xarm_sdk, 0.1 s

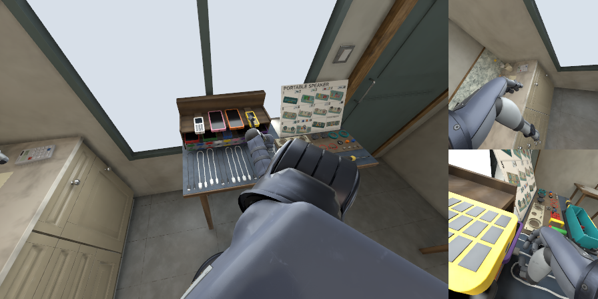R 293 -694 17, 27 -31 -91, -69 -72 4, 9, tips 17 30 107, 18 64 108, 6 44 72, -10 41 64, -22 39 58. L 607 60 454, 0 0 -100, -100 0 0, 96, tips 15 12 123, 21 -106 124, 4 -106 125, -13 -107 122, -28 -104 102. Base. Head -53 50. Camera 97 -61 691, 39 -51 -76, -79 -61 0
right.set_servo_cartesian([292.7, -693.6, 16.6, 177.4, -24.2, -42.6])
right.set_gripper_position(79)
right.move_thumb(17.3, 30.1, 106.7)
right.move_index(17.6, 64.1, 107.6)
right.move_middle(6.0, 43.9, 72.5)
right.move_ring(-9.9, 40.8, 63.6)
right.move_little(-21.8, 39.4, 57.7)
left.set_servo_cartesian([607.4, 60.3, 454.3, 180.0, 0.0, -90.0])
left.set_gripper_position(850)
left.move_thumb(15.1, 12.0, 123.1)
left.move_index(21.1, -105.6, 124.2)
left.move_middle(4.0, -106.2, 125.3)
left.move_ring(-12.6, -106.9, 121.5)
left.move_little(-28.1, -104.4, 102.2)
base.move(0.0, 0.0, 0.0)
head.move(-52.6, 49.7)

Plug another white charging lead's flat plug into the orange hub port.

right.set_servo_cartesian([285.5, -686.2, 22.1, 177.5, -24.2, -42.1])
right.set_gripper_position(72)
right.move_thumb(17.2, 30.7, 106.2)
right.move_index(17.3, 64.3, 107.5)
right.move_middle(6.0, 44.0, 73.6)
right.move_ring(-9.9, 40.9, 65.4)
right.move_little(-21.5, 39.5, 58.6)
left.set_servo_cartesian([607.8, 59.8, 454.1, 180.0, 0.0, -90.0])
base.move(-0.2, 0.0, 0.0)
